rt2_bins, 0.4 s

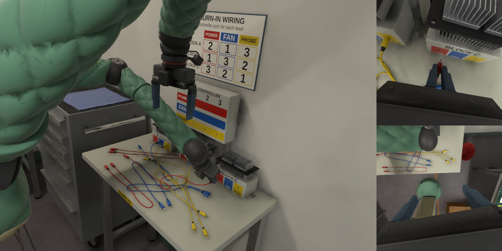R 530 -233 1220, 0 0 -100, 20 -98 0, 110. L 805 -184 846, 57 1 -82, 2 -100 0, 11. Base. Camera 69 -782 1476, 64 66 -39, 74 -67 6

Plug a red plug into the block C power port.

0 128 128 128 128 128 128 0 129 128 128 128 128 128 255 128 128 128
